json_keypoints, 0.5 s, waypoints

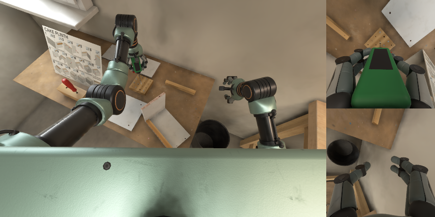R 486 -313 218, 54 -3 -84, 84 0 54, 46, tips 0 -32 145, 12 31 147, -12 31 147. L 631 146 209, -3 0 -100, -31 95 1, 35, tips 0 26 145, 12 -27 146, -12 -26 146. Base. Camera 115 0 786, 42 0 -91, 1 -100 0
{"right": {"points": [421.1, -309.3, 318.5, 458.4, -313.2, 199.8, 513.7, -313.4, 235.5], "thumb": [0.0, -32.0, 145.4], "index": [11.5, 31.2, 146.7], "middle": [-11.5, 30.7, 146.6]}, "left": {"points": [634.2, 146.3, 328.5, 622.4, 172.2, 208.7, 639.3, 119.9, 208.4], "thumb": [0.0, 25.6, 144.6], "index": [11.5, -26.6, 145.9], "middle": [-11.5, -26.1, 145.9]}, "base": [0.0, 0.0, 0.000]}

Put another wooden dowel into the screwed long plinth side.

{"right": {"points": [425.2, -308.8, 318.5, 468.2, -312.9, 203.7, 511.1, -312.8, 231.1], "thumb": [0.0, -22.5, 145.4], "index": [11.5, 21.2, 146.8], "middle": [-11.5, 20.7, 146.6]}, "left": {"points": [633.8, 149.4, 341.9, 627.9, 166.7, 221.6, 641.1, 128.7, 222.2], "thumb": [0.0, -17.1, 119.7], "index": [11.5, 5.4, 132.8], "middle": [-11.5, 9.9, 129.9]}}
